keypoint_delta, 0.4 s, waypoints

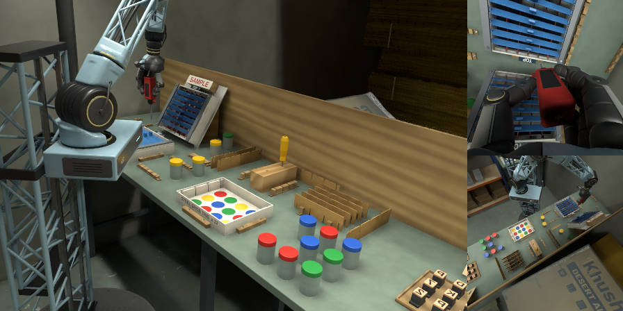R -368 415 1838, -9 99 10, -76 -13 64, 36, tips 0 -26 174, 30 24 179, 0 33 179, -30 -2 173. Base. Camera 672, 2 37 93, 100 -6 0

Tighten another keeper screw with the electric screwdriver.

R448505562488497513513500497t500520493i500486496m500481495r500500500 B500500500
